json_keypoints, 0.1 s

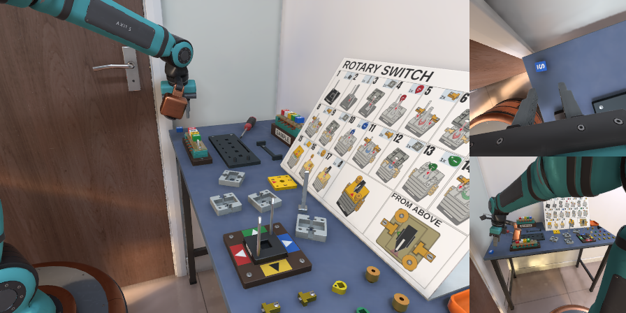R 481 458 858, 0 30 -95, 100 2 1, 36. Camera 488 -516 1119, 17 90 -40, 98 -19 0
{"arm": {"points": [481.2, 422.3, 972.9, 453.3, 457.7, 858.3, 509.3, 458.8, 858.7]}}

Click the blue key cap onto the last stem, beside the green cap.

{"arm": {"points": [472.1, 462.4, 954.1, 444.0, 499.4, 840.0, 499.9, 499.2, 839.9]}}
